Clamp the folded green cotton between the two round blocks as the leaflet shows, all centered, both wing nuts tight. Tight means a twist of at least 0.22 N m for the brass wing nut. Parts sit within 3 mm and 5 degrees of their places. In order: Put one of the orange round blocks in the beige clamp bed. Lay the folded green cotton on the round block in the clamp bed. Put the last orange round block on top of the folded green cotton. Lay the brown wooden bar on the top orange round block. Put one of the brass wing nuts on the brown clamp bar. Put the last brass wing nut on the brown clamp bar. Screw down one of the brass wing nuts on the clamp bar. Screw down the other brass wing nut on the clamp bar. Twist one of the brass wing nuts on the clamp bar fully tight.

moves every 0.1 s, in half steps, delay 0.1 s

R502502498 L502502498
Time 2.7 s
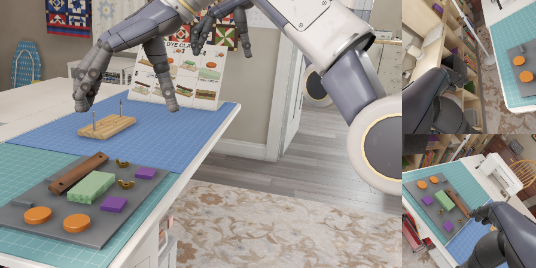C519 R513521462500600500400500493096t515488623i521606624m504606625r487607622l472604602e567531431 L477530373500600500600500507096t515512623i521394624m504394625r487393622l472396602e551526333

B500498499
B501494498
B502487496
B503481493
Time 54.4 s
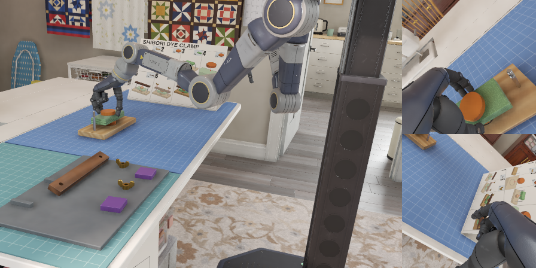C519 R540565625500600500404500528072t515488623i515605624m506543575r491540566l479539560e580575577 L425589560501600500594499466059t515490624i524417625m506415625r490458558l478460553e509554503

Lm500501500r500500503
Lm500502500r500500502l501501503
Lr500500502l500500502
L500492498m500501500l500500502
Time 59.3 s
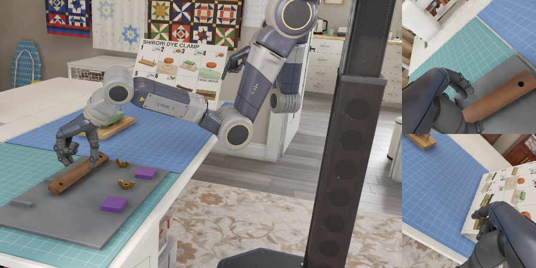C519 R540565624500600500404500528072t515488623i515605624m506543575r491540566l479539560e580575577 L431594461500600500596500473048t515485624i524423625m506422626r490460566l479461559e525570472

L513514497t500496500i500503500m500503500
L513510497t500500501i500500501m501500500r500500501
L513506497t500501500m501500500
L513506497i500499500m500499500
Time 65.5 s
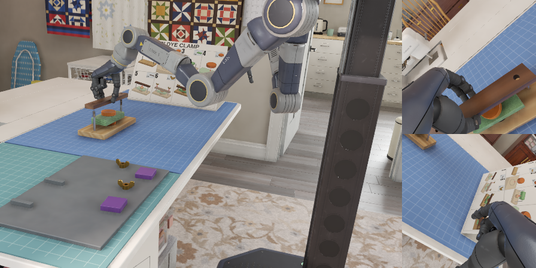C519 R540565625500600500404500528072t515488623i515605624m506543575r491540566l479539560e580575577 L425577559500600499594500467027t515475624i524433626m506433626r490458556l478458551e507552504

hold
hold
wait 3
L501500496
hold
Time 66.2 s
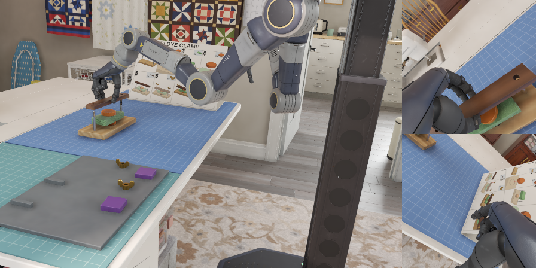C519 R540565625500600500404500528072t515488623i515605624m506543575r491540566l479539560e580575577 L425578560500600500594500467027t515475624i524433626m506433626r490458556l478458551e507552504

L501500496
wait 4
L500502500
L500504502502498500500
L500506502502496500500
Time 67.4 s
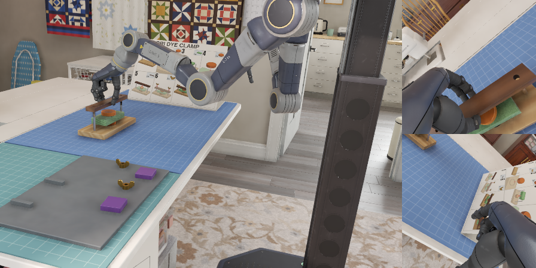C519 R540565625500600500404500528072t515488623i515605624m506543575r491541566l479539560e580575577 L424580560500600500595500468027t515475624i524433626m506433626r490458556l478458551e508553504

L500510498
L500510498
L502510498
L502510498
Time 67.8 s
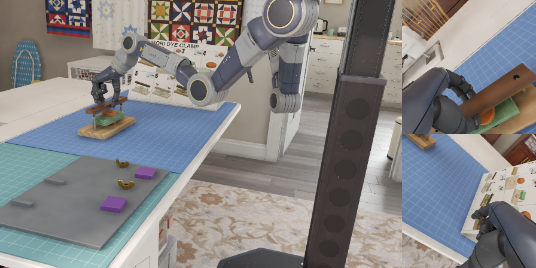C519 R540565625500600500404500528072t515488623i515605624m506543575r491541566l479539560e580575577 L424582560500600500595501468027t515475624i524433626m506433626r490458556l478458551e508553503

L502512498
L500512498
L500510498
L501508496
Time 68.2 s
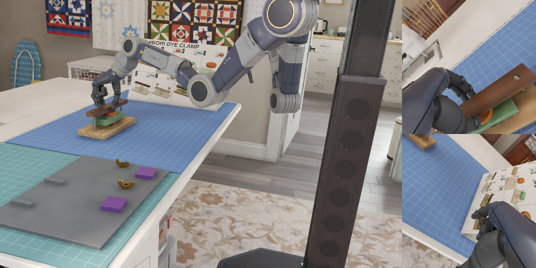C519 R540565625500600500404500528072t515488623i515605624m506543575r491541566l479539560e580575577 L424584560500600500595501468027t515475624i524433626m506433626r490458556l478458551e509553503

L503508496
L502506498
L500504500
L500506498
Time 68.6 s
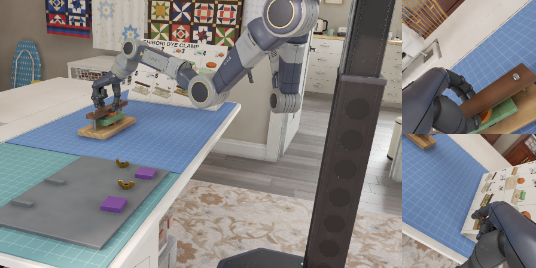C519 R540565624500600500404500528072t515488623i515605624m506543575r491540566l479539560e580575577 L424585560499600500595501468027t515475624i524433626m506433626r490458556l478458551e509554503

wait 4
L500500498500500500500
hold
hold
hold
L502502498t502490498i499506498m500505498r500499500
Lt500497500i500502500m500502500r500499500
Lt500501500i500499500m500499500r500501500
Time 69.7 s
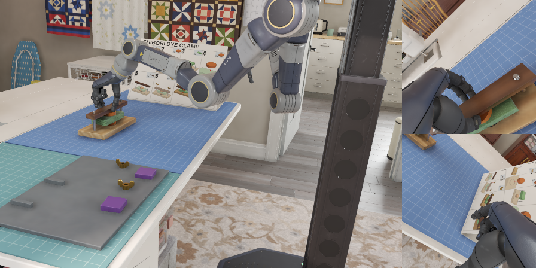C519 R540565624500600500404500528072t515488623i515605624m506543575r491540566l479539560e580575577 L424585560499600501595501468029t515476624i524433626m506433626r490457556l478458551e509554503

Lt500502500i500498500m500497500r500501500
L500502498t500503500i500496500m500496500
Lt500504500i500495500m500495500
Lt500506500i500491500m500490500r500501502l500502504
Li500494500m500493500r500501506l500501503
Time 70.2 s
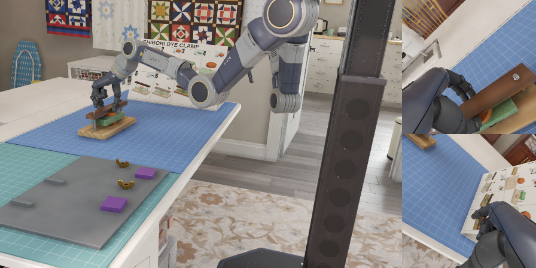C519 R540565625500600500404500528072t515488623i515605624m506543575r491541566l479539560e580575577 L424585560499600500595501468038t515480624i524428626m506428626r490459556l478458551e509554503

Lr500501505l501502504
Ll501501505
Lr500500502
Lr500500502
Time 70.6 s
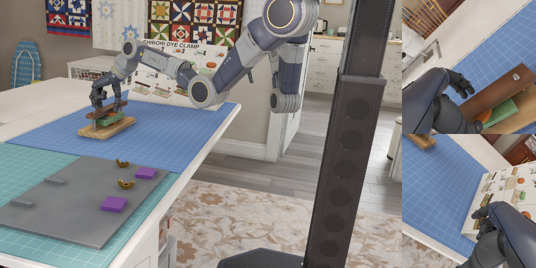C519 R540565624500600500404500528072t515488623i515605624m506543575r491540566l479539560e580575577 L424585560499600500595501468046t515484624i524423626m506422626r490460562l479461557e509554503

L502498498r500500502
L502484498r500500502l500500501
L502468498r500500502
L500458498
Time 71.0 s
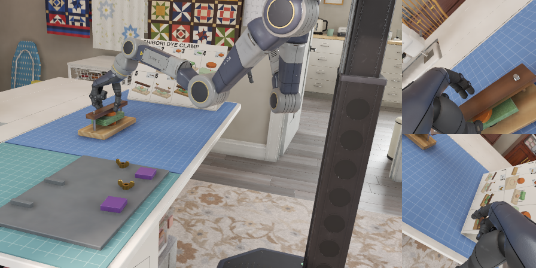C519 R540565624500600500404500528072t515488623i515605624m506543575r491540566l479539560e580575577 L424583560499600501595501468047t515484624i524423626m506422626r490460565l479461559e508553503

L500460498
L500476498
Lm500501500
hold
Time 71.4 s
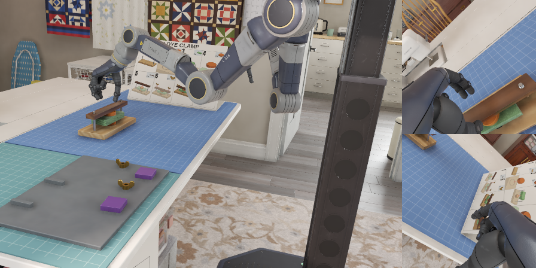C519 R540565624500600500404500528072t515488623i515605624m506543575r491540566l479539560e580575577 L424576560499600501595501468046t515484624i524423626m506423626r490460566l478461560e507551504

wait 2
Li499499500
Lt500506501i498492501m499507497
Lt500515501i495482501m499526480
Lt501523499i495478499m500529464
Lt501522498i494481497m501522461
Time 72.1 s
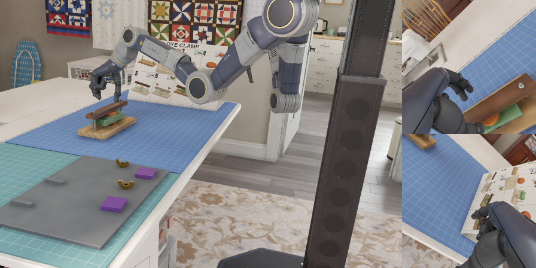C519 R540565625500600500404500528072t515488623i515605624m506543575r491540566l479539560e580575577 L424576560499600500595501468052t515491625i522413627m505435619r490460566l478461560e507551504

Lm501508471
hold
Li499498499m500501493
hold
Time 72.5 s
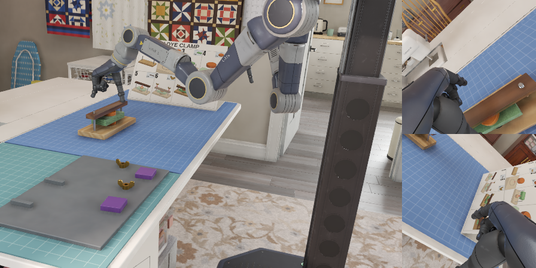C519 R540565625500600500404500528072t515488623i515605624m506543575r491540566l479539560e580575577 L424576560499600500595501468071t515512623i516396624m506456576r490460566l478461560e507551504

Lm500500499
hold
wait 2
L508500483t500487502i500508501
L514500464t500483502i500512501
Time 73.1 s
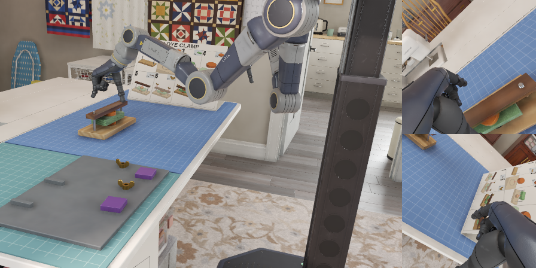C519 R540565625500600500404500528072t515488623i515605624m506543575r491540566l479539560e580575577 L424576560499600500595501468070t516512623i515398625m506456575r490460566l478461560e508552503

L522500443500494498500
L527500430500486498500t500490499i500504498
L528502426500478500500t499491500i499506499
L527502428500470500500t499489500i499510500
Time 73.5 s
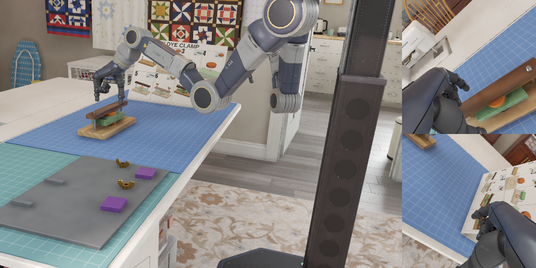C519 R540565624500600500404500528072t515488623i515605624m506543575r491540566l479539560e580575577 L429576547499600501597501475045t516493625i515411626m506456575r490460566l478461560e513560497

L526502434500466500500t500489500i500512500
L523502439498464498500t500491500i500511500
L522502443498464498500t500492500
L522500445500464500500t500499500i500506500
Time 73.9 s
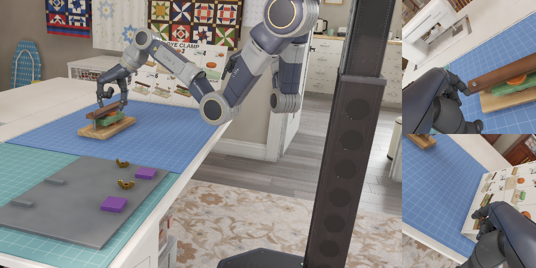C519 R540565624500600500404500528072t515488623i515605624m506543575r491540566l479539560e580575577 L434576533500600501600500501026t515481625i515424626m506456575r490460566l478461560e519564494

L521502447500464500500t500497500i500505500
L519502449498466500500t500497499i500506499m500500499
L518502451498466500500t500497500i500502500m500500499
L518504451500466498500t500499500m500500501
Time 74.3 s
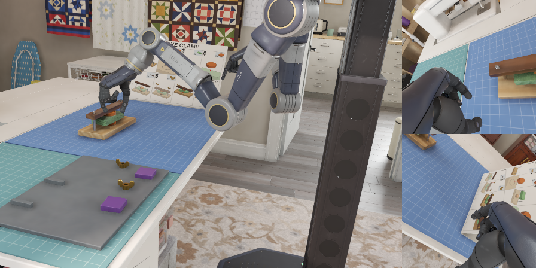C519 R540565624500600500404500528072t515488623i515605624m506543575r491541566l479539560e580575577 L438576521499600500596501527018t515477624i515430625m506457574r490460566l478461560e522566492

L518506451500466498500m500500501
L520508451498466500500
L520512451498466500500
L518512451500466500500
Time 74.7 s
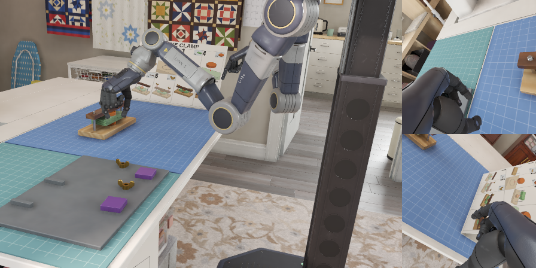C519 R540565624500600500404500528072t515488623i515605624m506543575r491540566l479539560e580575577 L443577511500600500586500552019t515477625i515429626m506457574r490460566l478461560e525568491

L518514451500464500500
L521516449500464498500
L521516447500466498500
L522516445498466500500
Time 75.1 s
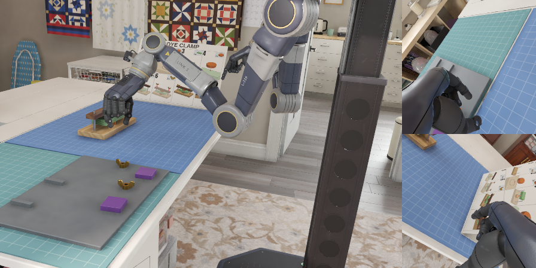C519 R540565624500600500404500528072t515488623i515605624m506543575r491541566l479539560e580575577 L447580500500600501568499573019t515477625i515429626m506457574r490460566l478461560e527569489

L522520441498466500500
L523522437500466500500
L525530436500470500500
L523538439500478500500
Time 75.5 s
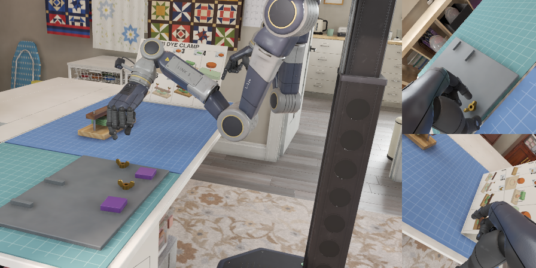C519 R540565624500600500404500528072t515488623i515605624m506543575r491541566l479539560e580575577 L452584486500600500547500588019t515477625i515429626m506457574r490460566l478461560e531571485

L514542460500488500500
L508540483
L503526496
hold
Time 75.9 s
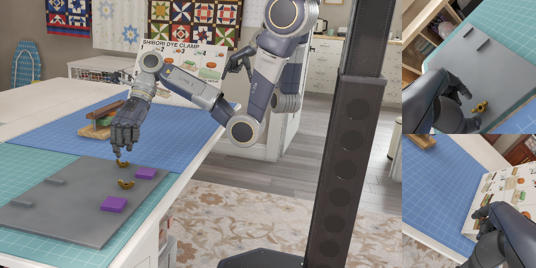C519 R540565624500600500404500528072t515488623i515605624m506543575r491541566l479539560e580575577 L454592479500600501540499592019t515477625i515429626m506457574r490460566l478461560e534572483

L502502500
hold
hold
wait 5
L499514496t500498500i500503500
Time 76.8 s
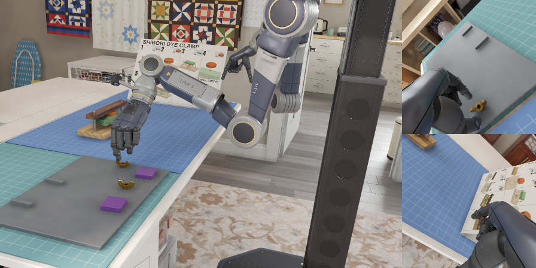C519 R540565624500600500404500528072t515488623i515605624m506543575r491540566l479539560e580575577 L454593479500600500540500592019t515477625i515429626m506457574r490460566l478461560e535573482

L498526491t500493499i500507499m500500499r500500499l500500499
L500532492t500498500i500502500m500499500r500500501l501500500
L501530496498500500500r500500501
L500520498i500498500m500500501
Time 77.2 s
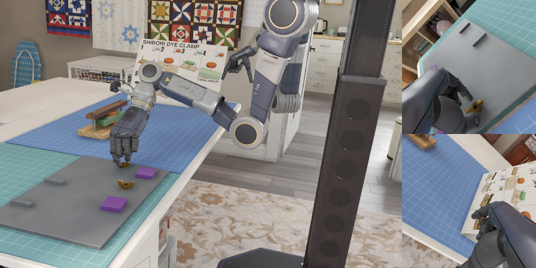C519 R540565624500600500404500528072t515488623i515605624m506543575r491540566l479539560e580575577 L454599478500600500540500592014t515473624i515433626m506456574r490460566l479461560e537573481

L500506500500500500500
Lt500501500
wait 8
Lt500494500i500504500
hold
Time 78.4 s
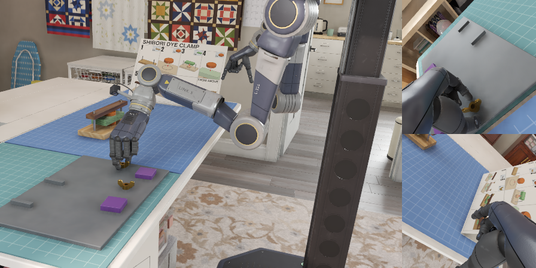C519 R540565624500600500404500528072t515488623i515605624m506543575r491540566l479539560e580575577 L454599478501600500540500592014t515474625i515433625m506457575r490460566l479461560e537573481

Li500505500
Lt500495500i500505500
Lt500496500i500505500
Lt500498500i500503500
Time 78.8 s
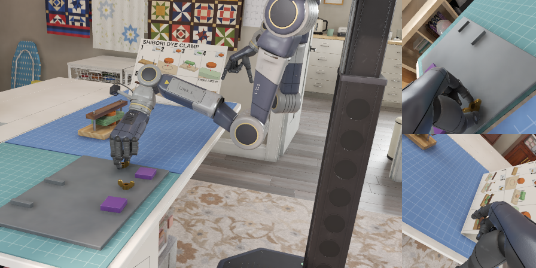C519 R540565624500600500404500528072t515488623i515605624m506543575r491540566l479539560e580575577 L454599478501600500540500592006t515468625i515438626m506457575r490460566l479461560e537573481

Lt501495498i501505498m500500499r500500499
Lt501490496i502510496m500500497r500500497l500500498
Lt501485495i502514495l500500497
Lt501490497i501509497m500500497r500500497
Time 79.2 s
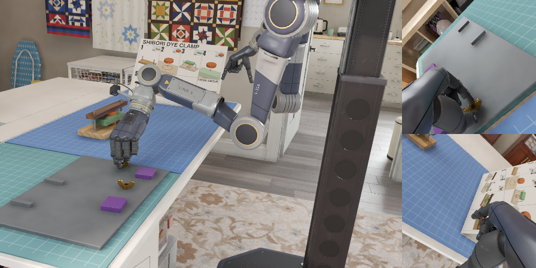C519 R540565624500600500404500528072t515488623i515605624m506543575r491540566l479539560e580575577 L454599478501600500540500592004t515467624i516440625m506456572r490460564l479461558e537573481

L502496500t500495499i500504499m500500497r500500497l501500497
L502480498m500500497r500500497
L499458504500502500500i501505499m500500497r500500497l500500498
L497440516500508500500m500500497r500499498l500499498
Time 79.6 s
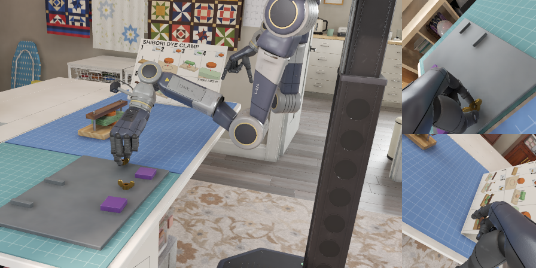C519 R540565624500600500404500528072t515488623i515605624m506543575r491541566l479539560e580575577 L454594479501600500541500591004t515467624i515439625m506456569r490460560l479461555e535573482

L494436531500516500500
L489446551500526500500m500500497r500499499
L487462563500534500500
L489474565500536500500
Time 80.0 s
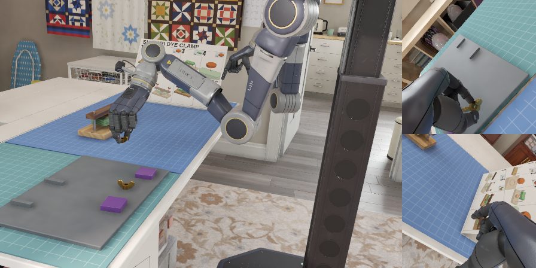C519 R540565624500600500404500528072t515488623i515605624m506543575r491541566l479539560e580575577 L451582489501600499557500582005t515467624i516439625m507456566r490459559l479460553e530571486

L487480561502536500500t501494498r499499499l500499499
L488482559502536500500
L489482555500534500500
L489484553500536500500
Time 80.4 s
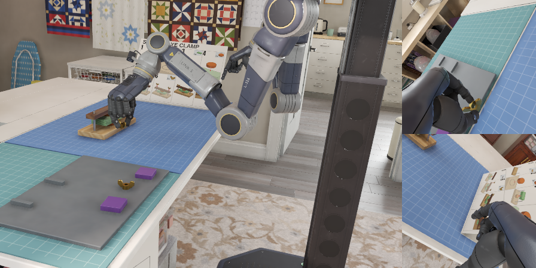C519 R540565624500600500404500528072t515488623i515605624m506543575r491540566l479539560e580575577 L448578503501600499577500564004t515467624i516439625m507456565r490458558l478459553e528569489

L489486551502536500500
L491488551502536500500
L489490551502536502500
L489492551502536502500
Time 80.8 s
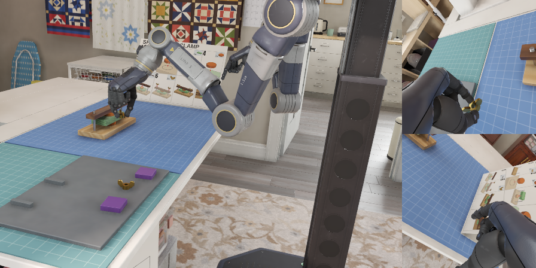C519 R540565624500600500404500528072t515488623i515605624m506543575r491540566l479539560e580575577 L446575515500600500592500540004t515467624i516439625m507456565r490458558l478459553e526568490

L489494551500534500500
L490498549500534500500
L490498549502536500500
L490500549502536500500i501507498
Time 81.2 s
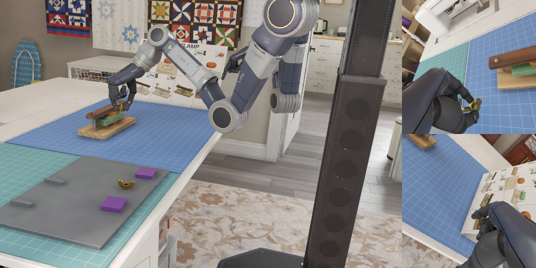C519 R540565624500600500404500528072t515488623i515605624m506543575r491540566l479539560e580575577 L443574526500600499599500513004t515467624i516439625m507456565r490458558l478459553e523567492

L490500549502536500500r500499499
L489500551502536500500
L489500553502536500500t502493498m500499499
L489500553502534500500t502491498i501509497r500499499l500500499
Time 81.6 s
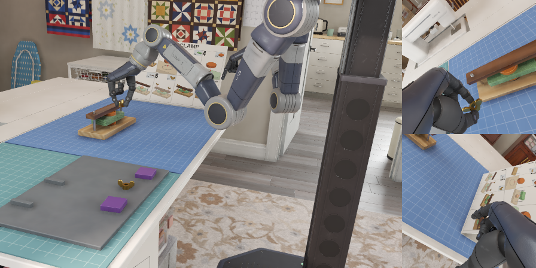C519 R540565624500600500404500528072t515488623i515605624m506543575r491540566l479539560e580575577 L441573537500600500599500489004t515467624i516439625m507456565r490458558l478459552e521565493

L491502553500534502500t501490497i501510496m500499498
L490500557500536502500t501489497i502512496r500499499
L488500559502536500500t501487496i502512496
L487500561502536500500r500500499
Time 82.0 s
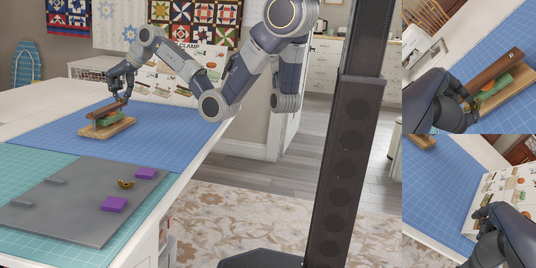C519 R540565624500600500404500528072t515488623i515605624m506543575r491540566l479539560e580575577 L438573551500600499591500459004t516466624i516440625m507455563r490457557l478459552e515561497

L487502565502536500500l500499499
L485502572502536500500
L484502578502530500500
L483508582502520500500
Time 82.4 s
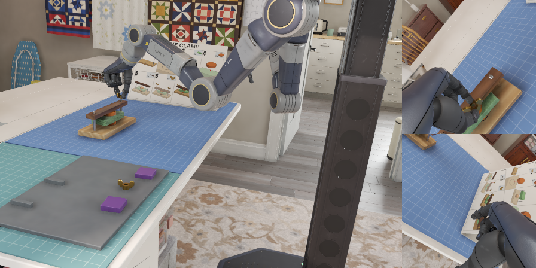C519 R540565624500600500404500528072t515488623i515605624m506543575r491540566l479539560e580575577 L435574565500600500579500439004t516466624i516440625m507455563r490457556l478458551e510555501

L484514576502512500500
L490518559
L495516536
L499510514
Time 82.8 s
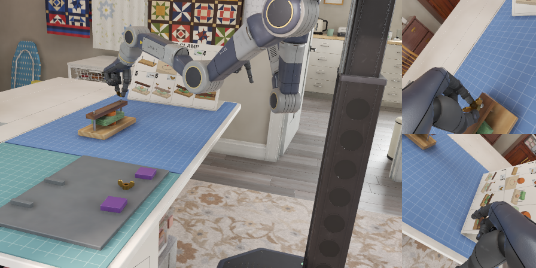C519 R540565625500600500404500528072t515488623i515605624m506543575r491541566l479539560e580575577 L431577581501600500574499432004t516466624i516440625m507455563r490457556l478458551e504545510

Lt501489497i502511497
Lt500494498i501506498
Lt500496499i501505499l501501501
L500500498m500500501r500500501
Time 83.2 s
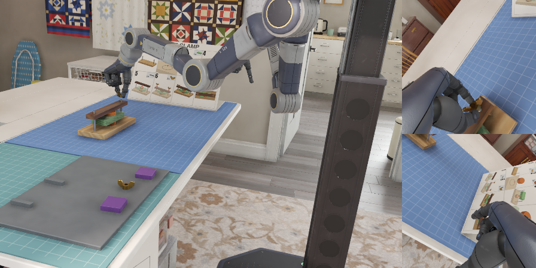C519 R540565624500600500404500528072t515488623i515605624m506543575r491541566l479539560e580575577 L431577581500600500574500433004t516467624i516440625m507455563r490457556l478458551e504545510

Lt500495499m500501502
Lt500494498r500501501l501500501
L501502496
L499506494
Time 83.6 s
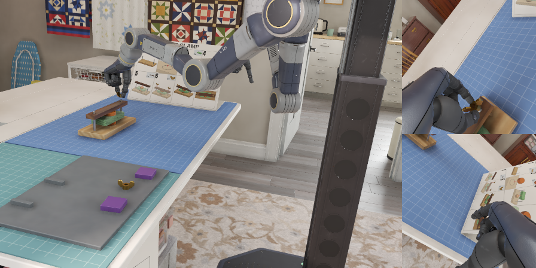C519 R540565625500600500404500528072t515488623i515605624m506543575r491540566l479539560e580575577 L431577581500600500574500433004t515467624i516439625m507456565r490458557l479459552e504545510

L497510493
L499510496
L500506498
L502506498500500502500
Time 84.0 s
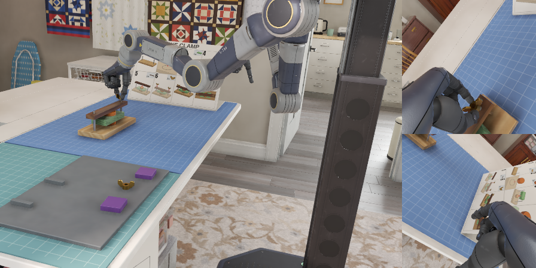C519 R540565625500600500404500528072t515488623i515605624m506543575r491540566l479539560e580575577 L431579581500600500574500433004t515467624i516439625m507456565r490458557l479459552e504545510

L502506498
L500506498500500500500
L500504498
hold
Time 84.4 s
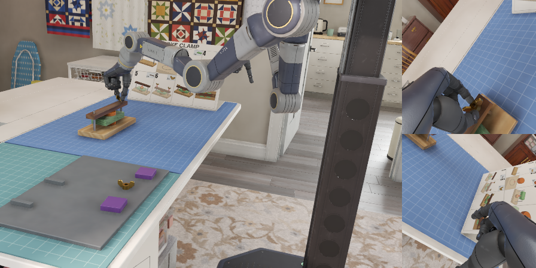C519 R540565625500600500404500528072t515488623i515605624m506543575r491540566l479539560e580575577 L431580581500600500574500433004t515467624i516440625m507456565r490458557l479459552e505545510

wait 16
Lt501496500i500504499
Lt500499500i500501500
Lt500501500i500499500
Lt500502499i500497500
Lt500503500i500496500
Lt500506500i500493500m500500501r500500501l500501501
Lt500506500i499493500m500499503r500500502
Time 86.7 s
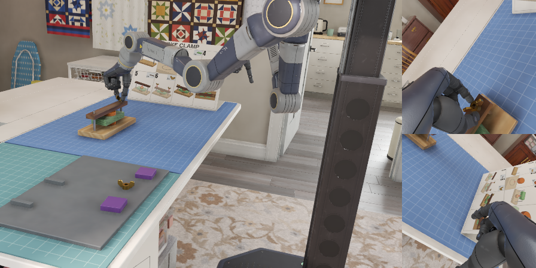C519 R540565625500600500404500528072t515488623i515605624m506543575r491541566l479539560e580575577 L431580581500600500574500433010t515470624i516436625m507456565r490458557l479459552e505545510

Lt500505500m500500504r500503504l501503503
Lm500501507r500501506l500501505
Lm500502505
Lm500501504r500499503
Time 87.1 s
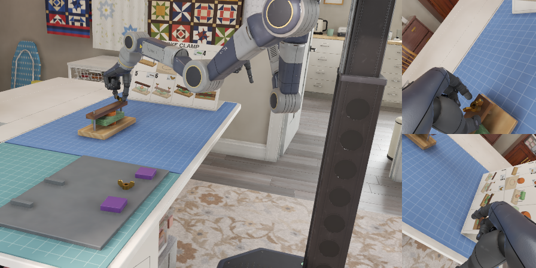C519 R540565625500600500404500528072t515488623i515605624m506543575r491541566l479539560e580575577 L431580581500600500574500433018t515476624i515430626m507457571r490460563l479461557e505545510

Lr500500502l500500502
L500496498m499499502
L500480498
L504462491r500500501
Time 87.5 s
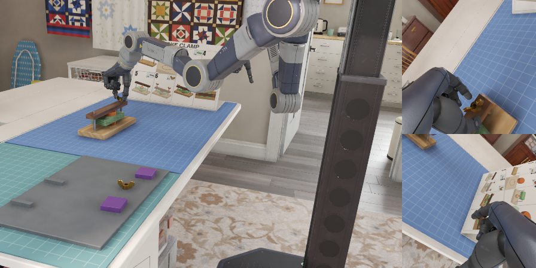C519 R540565625500600500404500528072t515488623i515605624m506543575r491540566l479539560e580575577 L431578581500600500574500433018t515476624i515430626m506457574r490459565l478461559e504545510

L508452473
L512458449500502500500
L518476424500506500500
L524494405500510498500
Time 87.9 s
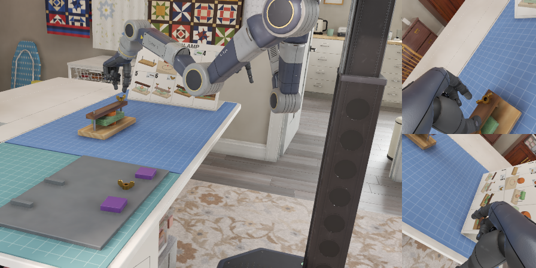C519 R540565625500600500404500528072t515488623i515605624m506543575r491541566l479539560e580575577 L433570571499600500573501432018t515476624i515429626m506457574r490459566l478461559e506550505

L525502399498512498500
L525502399498516500500
L525502399500518500500
L523504399500518498500
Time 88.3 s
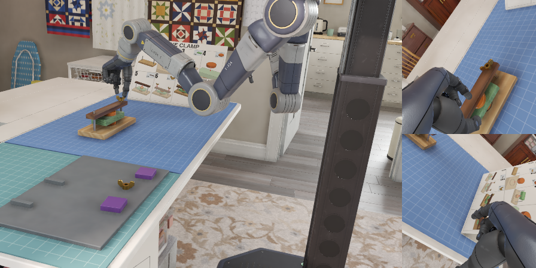C519 R540565624500600500404500528072t515488623i515605624m506543575r491541566l479539560e580575577 L438569552499600500566501425018t515476624i515429626m506457574r490459566l478461559e509557496

L523504399498520498500
L525502399498520498500
L525504399498520498500
L523506399500522500500
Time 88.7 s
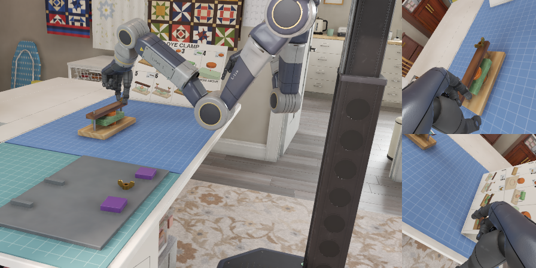C519 R540565624500600500404500528072t515488623i515605624m506543575r491540566l479539560e580575577 L443569529499600500555500416018t515476624i515429626m506457574r490459566l478461559e513563486

L523510399500522500500
L525516399498522498500
L525520401498522498500
L524522403500520498500
